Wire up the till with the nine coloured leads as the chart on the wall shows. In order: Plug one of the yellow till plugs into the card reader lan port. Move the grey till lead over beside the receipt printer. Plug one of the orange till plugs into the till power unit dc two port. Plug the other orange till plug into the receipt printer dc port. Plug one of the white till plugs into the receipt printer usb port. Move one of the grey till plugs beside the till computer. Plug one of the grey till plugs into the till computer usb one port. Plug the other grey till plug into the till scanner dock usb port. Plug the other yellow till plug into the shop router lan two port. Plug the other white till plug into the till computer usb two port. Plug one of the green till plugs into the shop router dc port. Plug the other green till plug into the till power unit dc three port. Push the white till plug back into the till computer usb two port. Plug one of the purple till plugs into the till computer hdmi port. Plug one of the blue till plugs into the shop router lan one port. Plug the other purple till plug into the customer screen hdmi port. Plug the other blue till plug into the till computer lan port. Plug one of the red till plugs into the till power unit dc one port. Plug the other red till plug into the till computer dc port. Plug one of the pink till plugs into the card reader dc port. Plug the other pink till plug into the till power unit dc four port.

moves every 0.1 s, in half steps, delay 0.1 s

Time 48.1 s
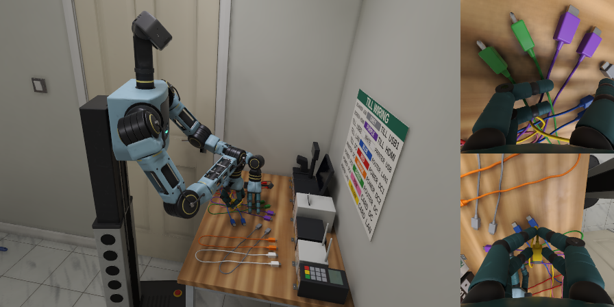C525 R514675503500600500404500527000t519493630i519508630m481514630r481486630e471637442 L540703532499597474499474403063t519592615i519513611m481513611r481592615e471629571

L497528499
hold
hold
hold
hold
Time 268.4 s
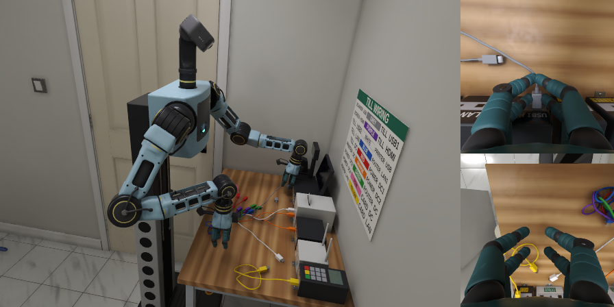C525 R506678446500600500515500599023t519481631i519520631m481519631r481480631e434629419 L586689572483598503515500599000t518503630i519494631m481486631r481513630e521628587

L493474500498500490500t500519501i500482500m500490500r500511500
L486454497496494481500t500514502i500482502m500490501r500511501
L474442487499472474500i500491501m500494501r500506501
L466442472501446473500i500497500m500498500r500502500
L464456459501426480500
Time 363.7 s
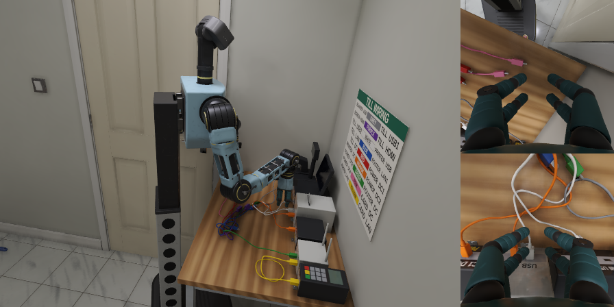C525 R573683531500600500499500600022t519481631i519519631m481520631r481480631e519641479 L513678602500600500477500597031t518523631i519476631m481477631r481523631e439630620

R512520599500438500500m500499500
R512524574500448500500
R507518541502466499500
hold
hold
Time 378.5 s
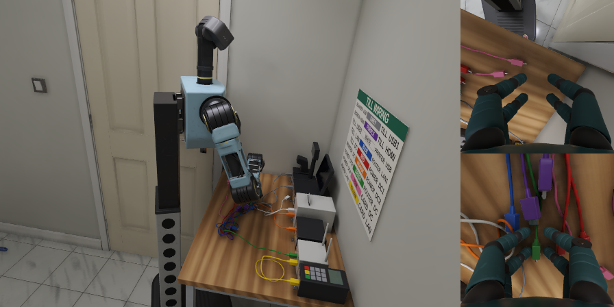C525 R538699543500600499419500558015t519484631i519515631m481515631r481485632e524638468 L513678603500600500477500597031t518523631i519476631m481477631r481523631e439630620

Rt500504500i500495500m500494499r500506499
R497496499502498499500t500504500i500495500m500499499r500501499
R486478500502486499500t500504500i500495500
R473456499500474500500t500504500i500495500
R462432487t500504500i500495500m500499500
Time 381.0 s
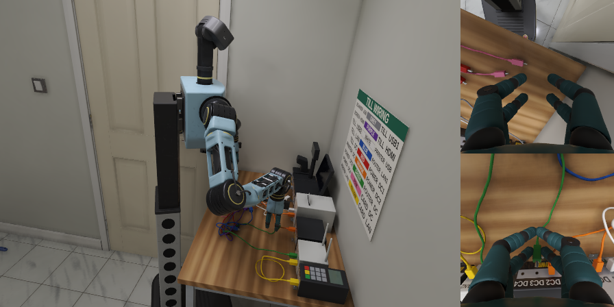C525 R559688481499600500520500598000t519493631i519505632m481513632r481487632e508619426 L513678602500600500477500597031t518523631i519476631m481477631r481523631e439630620

Rt500503499
R505502497
hold
hold
Rt500502499
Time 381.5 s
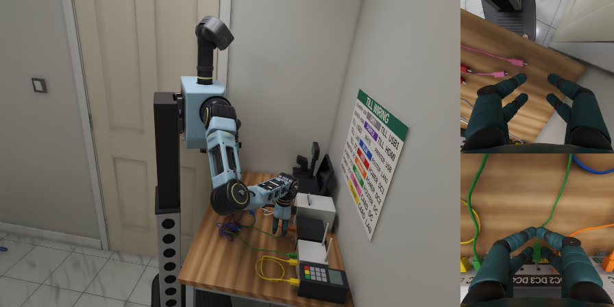C525 R563690479500600500516500599000t519492631i519505631m481513632r481487632e509620427 L513678602500600500477500597031t518523631i519476631m481477631r481523631e439630620

Ri500496498
hold
R498500504
hold
hold
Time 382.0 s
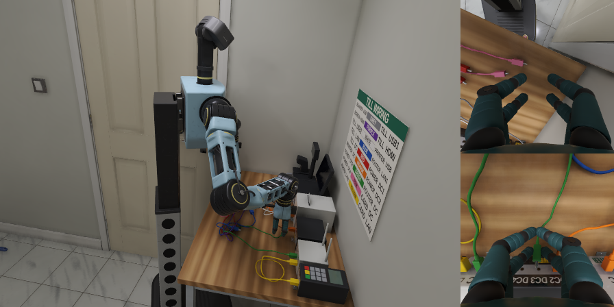C525 R563690479500600499516501599000t519492631i519505631m481513632r481487632e509620427 L513678602500600500477500597031t518523631i519476631m481477631r481523631e439630620

hold
hold
hold
R479512505500504500500
R460526508502508499500
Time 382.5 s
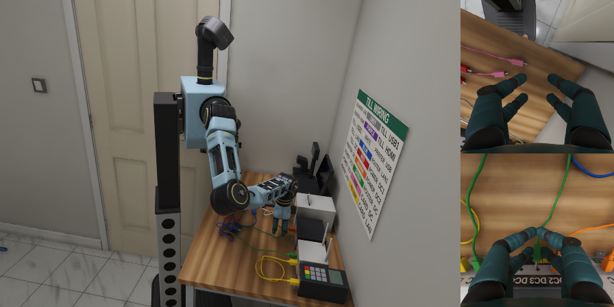C525 R563690479500600499516501599000t519492631i519505631m481513632r481487632e509620427 L513678602500600500477500597031t518523631i519476631m481477631r481523631e439630620

R449538511502508499500
R451542510500508500500
R466532507
hold
hold
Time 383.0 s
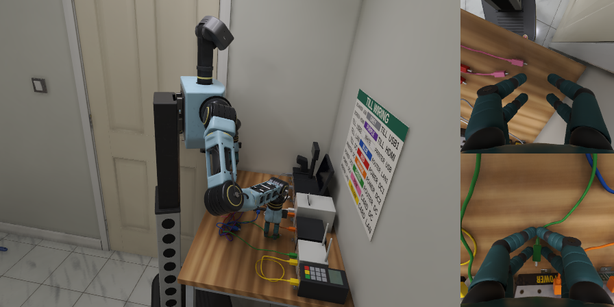C525 R555697481500600500521500598000t519492631i519505631m481513632r481487632e505621427 L513678602500600500477500597031t518523631i519476631m481477631r481523631e439630620

Rt500502499
hold
Ri500497498
Rt500500499i500499498m500495498r500506498
Rt500493500i500507500m500500499r500501499
Rt500486500i500516500m500506499r500495499
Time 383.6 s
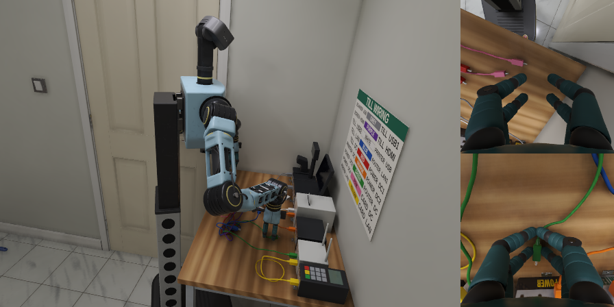C525 R554697481500600500521500598000t519492630i519506631m481513632r481487632e504621427 L513678602500600500477500597031t518523631i519476631m481477631r481523631e439630620

Rt500485501i500518501m500507500r500493500
Rt500491501i500512501m500507500r500493500
Rt500497500i500505500m500504500r500496500
R498500501m500501500
Rt500501500
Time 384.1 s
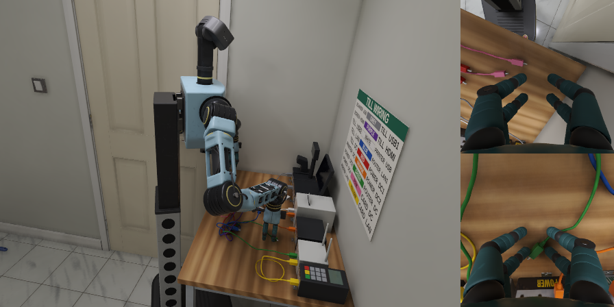C525 R554697481500600500521500598029t519477631i519522631m481521631r481479631e504621427 L513678602500600500477500597031t518523631i519476631m481477631r481523631e439630620

R498502501i500499500
R497504499t500501500
R496506501t500501500
R496506501
R496506501t500501500i500499500
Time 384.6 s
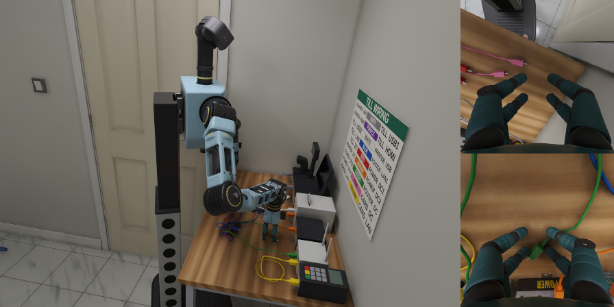C525 R554698481500600500521500598027t519478631i519522631m481521631r481479631e504622427 L513678602500600500477500597031t518523631i519476631m481477631r481523631e439630620

hold
hold
hold
R498482501500514500500i500501500m500501500
R499466503500530500500
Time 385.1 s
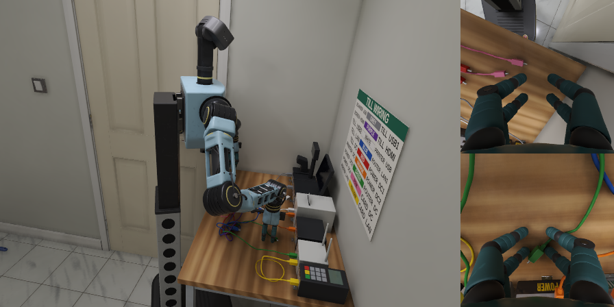C525 R554698481500600500522500597026t519479631i519521631m481521631r481479631e504622427 L513678602500600500477500597031t518523631i519476631m481477631r481523631e439630620

R501464504500546500500
R502474506500558500500t500499500
R503484508500564500500
R504490509500564500500
R504494509500560500500
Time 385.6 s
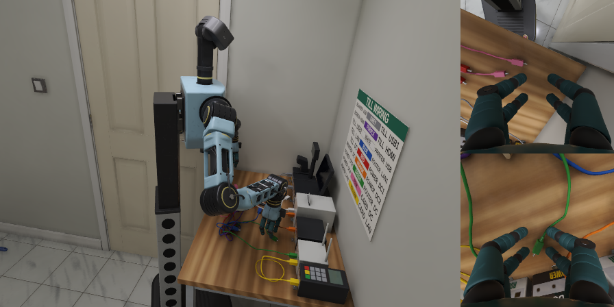C525 R554693482500600500558500582027t519478631i519522631m481521631r481479631e501624430 L513678602500600500477500597031t518523631i519476631m481477631r481523631e439630620

R503496508500550500500
R502498506500534500500
hold
hold
hold
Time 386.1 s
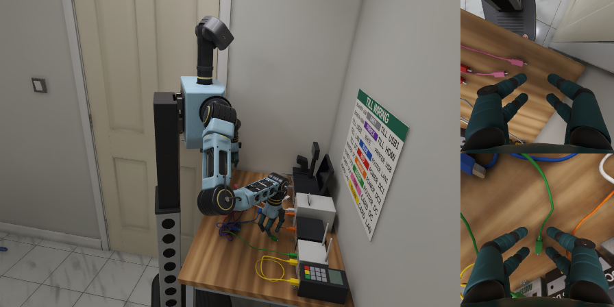C525 R555692484500600500575500566028t519478631i519522631m481521631r481479631e499627433 L513678602500600500477500597031t518523631i519476631m481477631r481523631e439630620

hold
R502506499500510500500t500502499i500496499m500496499r500504499
R503516501500520500500t500507498i500489497m500489497r500511497e490514517
R503530501499520498500t500503500i500495499m500495499r500505499e488518521
R501538502t500507499i500490497m500489497r500510497
R500532500t500498501i500504501m500505501r500495501
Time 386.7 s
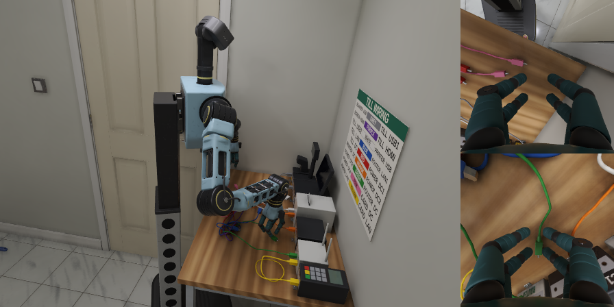C525 R556696484500600500581500559016t519483630i519515630m481515630r481486630e498629435 L513678602500600500477500597031t518523631i519476631m481477631r481523631e439630620

Rm500506502r500494502
Ri500507502m500508502r500493502
Rm500504501
Rm500501500
hold
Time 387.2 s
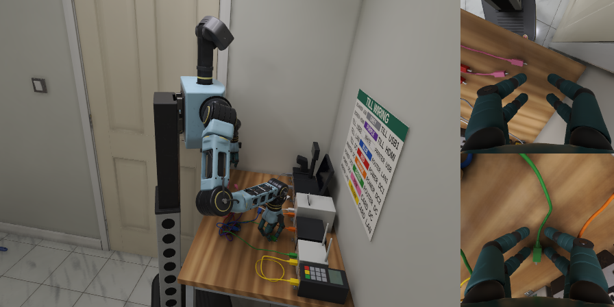C525 R556699484500600500581500558022t519481631i519519631m481520631r481480631e498630436 L513678602500600500477500597031t518523631i519476631m481477631r481523631e439630620

R498498501500502500500t500504500i500496500m500495500r500505500
R496498501500504500500r500505500
R496498501500506500500t500505500i500495500m500495500r500505500
R496498501t500504500i500496500m500495500r500505500
R496498501500504500500t500504500i500496500m500495500r500505500
Rt500505500i500496500m500499500r500502500
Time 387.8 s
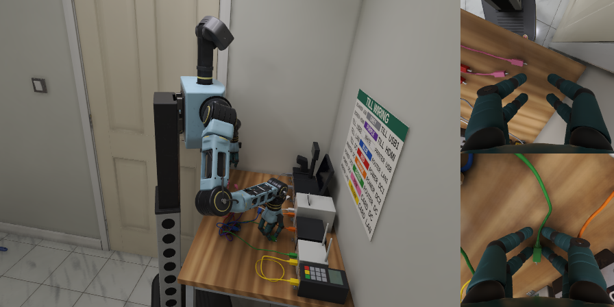C525 R555698484500600500583500556010t519487631i519514631m481514631r481486631e497630436 L513678602500600500477500597031t518523631i519476631m481477631r481523631e439630620

Rt500505500i500496500m500500499r500500499
R498500501t500505500i500496500m500500499r500500499
R498488501t500505500i500496500
R498466501t500505500i500495500
R499458498t500505500i500495500
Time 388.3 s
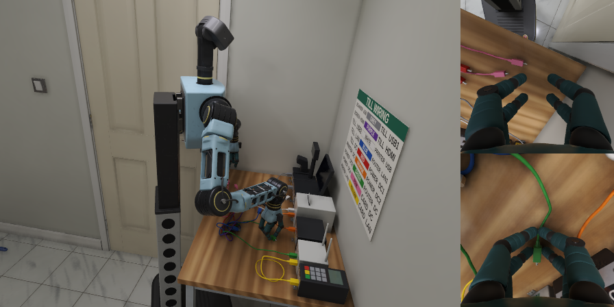C525 R555697484500600500583500555000t519495631i519509631m481515631r481486631e497630436 L513678602500600500477500597031t518523631i519476631m481477631r481523631e439630620

R497468499t500505500i500495500
Ri500493499
R500494500i500492499
Rt500506497i500492496m500495498r500505498
Ri500492496
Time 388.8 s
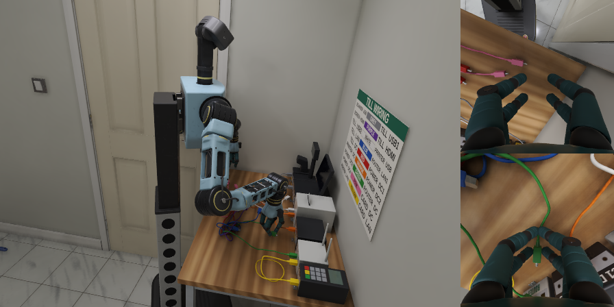C525 R555693484500600500583500555000t519496633i519508633m481514631r481486631e497629435 L513678602500600500477500597031t518523631i519476631m481477631r481523631e439630620

Rm500495499r500505499
Rm500495499r500505499
R499480498502494499500i500492496
R499442498502484499500
R498424494500464500500t500505497
R499432491500440500500i500493496
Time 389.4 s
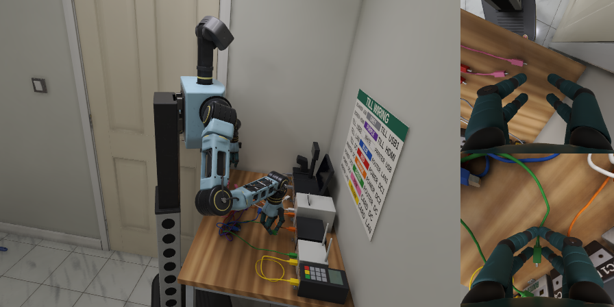C525 R555688484501600500580499559000t519497632i519508632m481514631r481487631e498627432 L513678602500600500477500597031t518523631i519476631m481477631r481523631e439630620

R501458487498422501500t500504498
R503482486498414501500i500493497
R511508485498414501500i500493497
R527530483501420502500t500503498
R537544484501436502500
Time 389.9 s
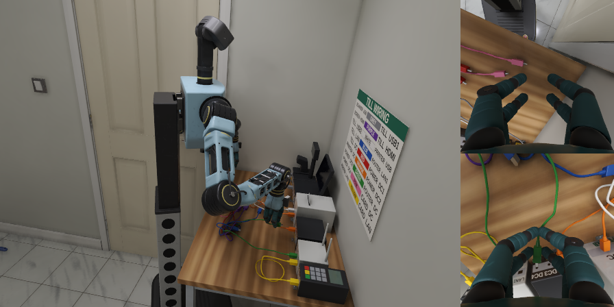C525 R556682481500600500538500593000t519496631i519508632m481514631r481487631e505619425 L513678602500600500477500597031t518523631i519476631m481477631r481523631e439630620

R542550488500460500500i500494497
R535540490
R521524495
Rt500503498
hold
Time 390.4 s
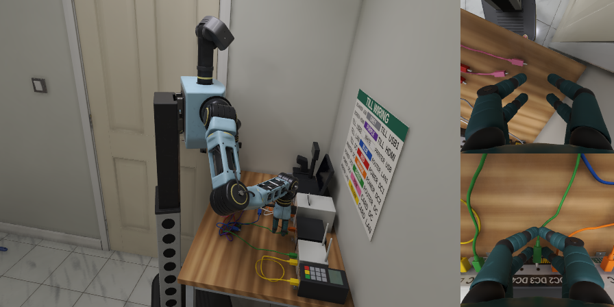C525 R563690479500600500515500599000t519496631i519508631m481514631r481487631e509620427 L513678602500600500477500597031t518523631i519476631m481477631r481523631e439630620

R498500501
Rt500503499i500495498
R494498502
R476494504
R452488509t500503499i500496498
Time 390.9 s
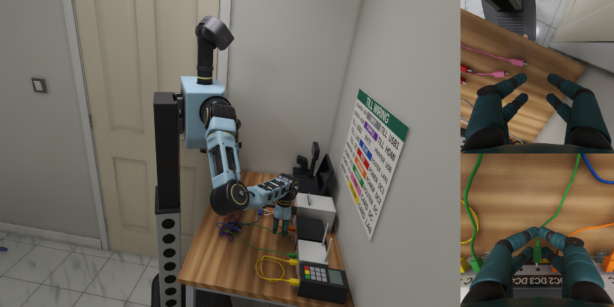C525 R562690479500600500516500599000t519495631i519508631m481514631r481487631e509620427 L513678602500600500477500597031t518523631i519476631m481477631r481523631e439630620

R426488512e464482479
R407496513t500502498e455480478
R407518513
R419540513
R445552509t500502499
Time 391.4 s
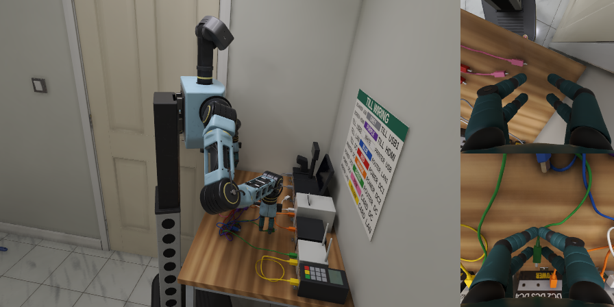C525 R546691482501600500515500599000t519495630i519508631m481514631r481487631e501617423 L513678602500600500477500597031t518523631i519476631m481477631r481523631e439630620

R470554506
R490538502
hold
hold
Rt500513494i500481490m500480491r500520491
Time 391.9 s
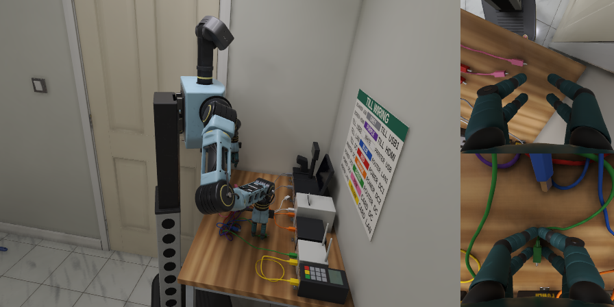C525 R543698483500600500515500599000t519495630i519508630m481514631r481487631e499619425 L513678602500600500477500597031t518523631i519476631m481477631r481523631e439630620

Rt500523486i500467477m500466479r500534479
Rt500528480i500461467m500460470r500540470
Rt500524483i500463471m500463473r500537473
R498502497t500509493i500479487m500478487r500522487
Rt500489501i500504499m500499498r500500498
Rt500480502i500516501m500509500r500490500
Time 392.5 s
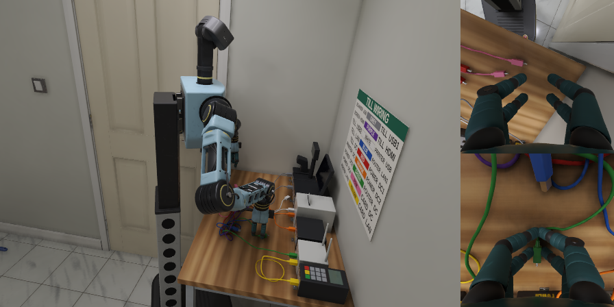C525 R543698483500600500516500599000t519496629i519506630m481512630r481488630e499619425 L513678602500600500477500597031t518523631i519476631m481477631r481523631e439630620

Rt500483502i500518502m500511501r500490501
Ri500519502m500510501r500490501
Rt500497500i500515502m500504501r500496501
Ri500512502r500499500
Rt500501500m500499500r500501500
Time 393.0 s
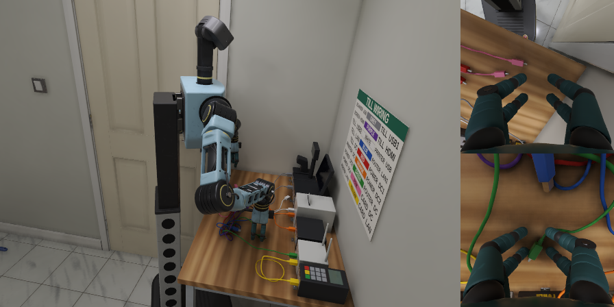C525 R543698482500600500515500599028t519478631i519522630m481522631r481477631e499619425 L513678602500600500477500597031t518523631i519476631m481477631r481523631e439630620

Ri500507502
Ri500506502
hold
Ri500505502
Ri500504502
R498490501
R498466501i500504502
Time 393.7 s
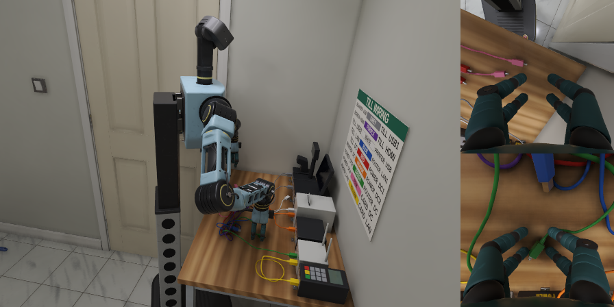C525 R543698482500600500515500599029t519479631i519524631m481522631r481478631e499619425 L513678602500600500477500597031t518523631i519476631m481477631r481523631e439630620

R500442500i500502502
R500426500500500500500i500496500
R500434500i500495499
R498458501
R498480501i500497499
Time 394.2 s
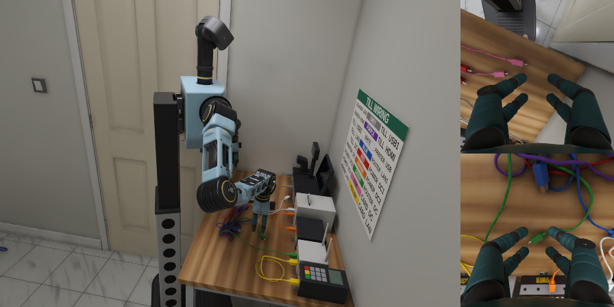C525 R543686482500600500516500599028t519479631i519523632m481522631r481478631e500614421 L513678602500600500477500597031t518523631i519476631m481477631r481523631e439630620

hold
hold
hold
R501502502500518500500i500498499m500499500r500501500
R503506505500538500500i500499500
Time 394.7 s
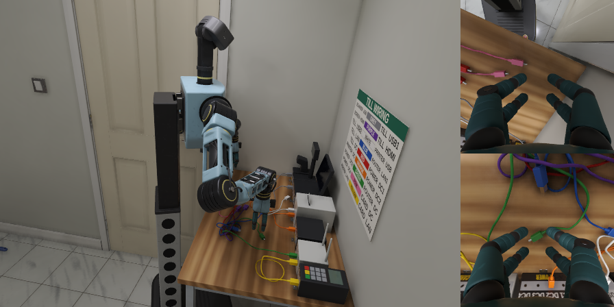C525 R543686482500600500518500598026t519479631i519521631m481522631r481478631e500614421 L513678602500600500477500597031t518523631i519476631m481477631r481523631e439630620

R503510508500558500500e471536525
R504512509500572500500e464542532
R504512512500578500500e463544538
R505512511500582500500e462544541
R505512511500582500500
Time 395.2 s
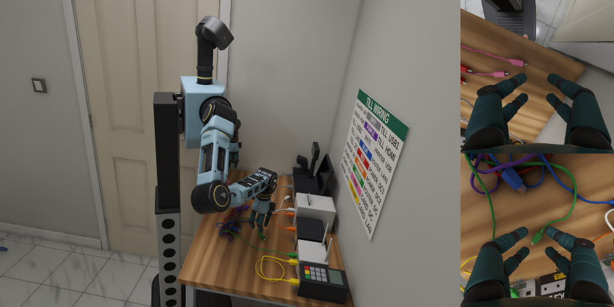C525 R544688484500600500562500579026t519479631i519521631m481521631r481479631e494622427 L513678602500600500477500597031t518523631i519476631m481477631r481523631e439630620

R505514511500582500500
R505512511499572498500
R501510509499560498500
R502506506499538498500
R499502503500520500500
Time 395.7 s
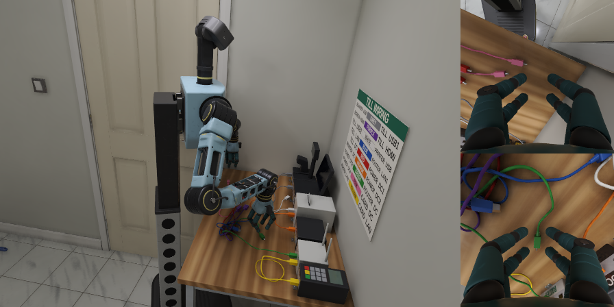C525 R545690486500600500591500541026t519479631i519521631m481521631r481479631e488629435 L513678602500600500477500597031t518523631i519476631m481477631r481523631e439630620

hold
hold
hold
R500518500i500501500m500501500r500499500
R500536500
R500546500
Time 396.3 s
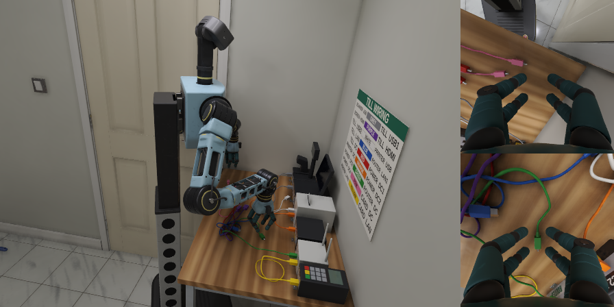C525 R545692486500600500592500538026t519479631i519521631m481521631r481479631e488629436 L513678602500600500477500597031t518523631i519476631m481477631r481523631e439630620

R500544500t500499500
R497530499
hold
hold
R500500500
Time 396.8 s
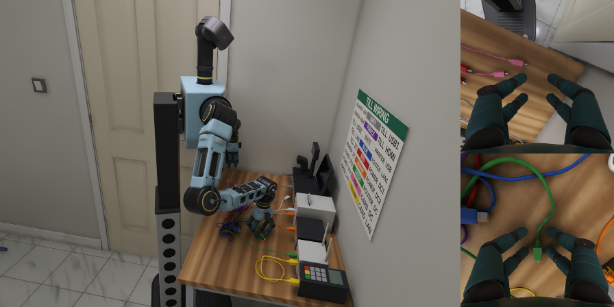C525 R545699486500600500592500538028t519478631i519522631m481522631r481478631e488630437 L513678602500600500477500597031t518523631i519476631m481477631r481523631e439630620

hold
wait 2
Rt500505500i500495500m500492500r500508500
Rm500484495r500516495
Rm500484494r500516494
Rm500484493r500516493
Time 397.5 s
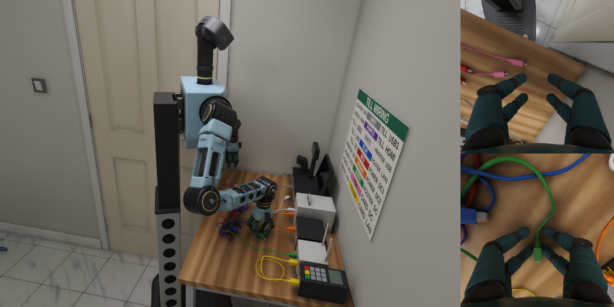C525 R545699486500600500592500538018t519483631i519517631m481513629r481487629e488630438 L513678602500600500477500597031t518523631i519476631m481477631r481523631e439630620

Rm500484493r500515493
Rr500515493
Rm500485493
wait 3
R500498500500496500500
R503482498500478500500
R508462497500456500500
R519450492500432500500
R525446487500416500500
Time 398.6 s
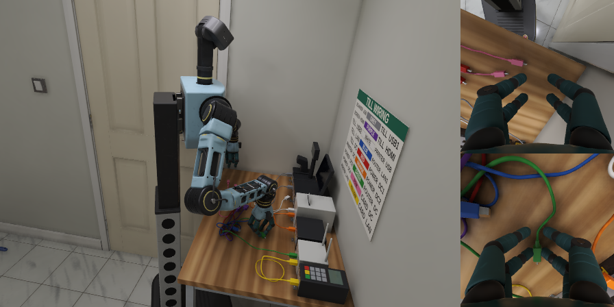C525 R546695486500600500586500551018t519483631i519517631m481512629r481487629e491628434 L513678602500600500477500597031t518523631i519476631m481477631r481523631e439630620

R535452481500406500500
R542458476500404500500
R555472474500406500500
R566488472500414500500
R568510475500438500500
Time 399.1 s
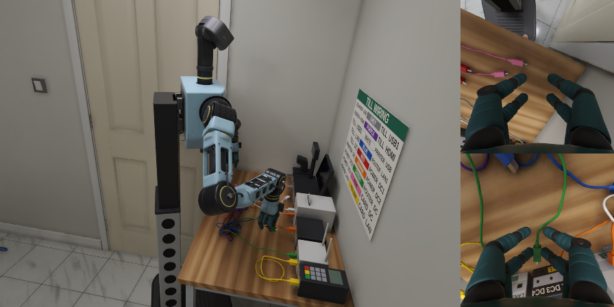C525 R554687482500600500537500593018t519483631i519517631m481512629r481487629e505619426 L513678602500600500477500597031t518523631i519476631m481477631r481523631e439630620

R561524482500464500500
R539522490
R521512495
hold
hold
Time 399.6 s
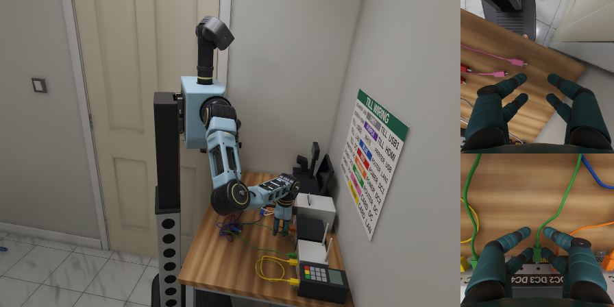C525 R564690479499600500515500599018t519483631i519517631m481512629r481487629e510620427 L513678602500600500477500597031t518523631i519476631m481477631r481523631e439630620

R498500501
hold
hold
hold
R504498499502498510500
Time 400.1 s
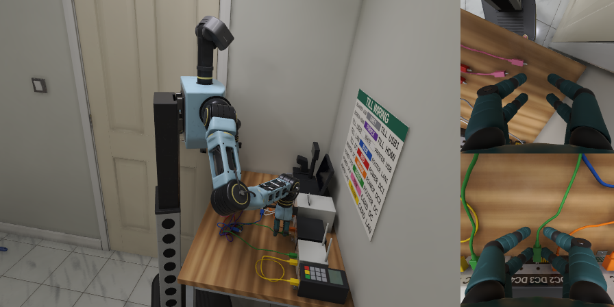C525 R564690479500600500516500599018t519483631i519517631m481512629r481487629e510620427 L513678602500600500477500597031t518523631i519476631m481477631r481523631e439630620

R510496498503498522500
R516496499504496531500
R519496499506494533500
R517496500504496524500
R513496498
